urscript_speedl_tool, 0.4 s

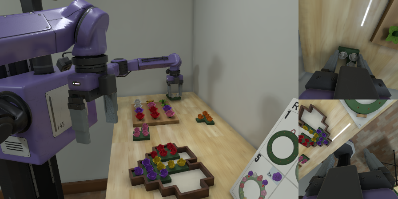R -120 199 448, 0 100 0, -40 0 -92, 94. L 143 407 1363, 0 100 1, -98 0 -20, 59. Base. Camera 1208, -1 30 95, 100 5 0

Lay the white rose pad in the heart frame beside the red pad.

speedl(in_tool([0.000, 0.000, 0.000, 0.00, 0.00, 0.00]), a=5) # right
rq_move(0) # right
speedl(in_tool([0.025, 0.006, -0.125, 0.00, 0.00, -0.06]), a=5) # left
rq_move(107) # left
set_base([0.000, 0.000, 0.000])
